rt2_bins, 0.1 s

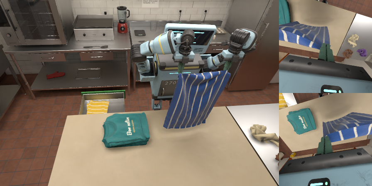R 349 -103 1425, 1 -1 -100, 1 100 -1, 2. L 356 190 1426, 0 0 -100, 1 100 0, 2. Base. Camera 1169 -465 2004, -74 11 -67, 12 99 3

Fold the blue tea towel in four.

0 128 128 128 128 128 128 255 128 128 128 128 128 128 255 128 128 128
